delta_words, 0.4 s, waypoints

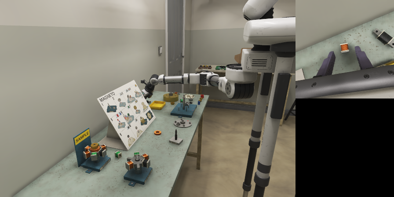R -68 494 1437, -47 82 31, 55 0 84, 50. Base. Camera 551, -1 31 95, 100 4 0

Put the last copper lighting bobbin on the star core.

R left 11 down 23 away 6 cw 1 B500500500
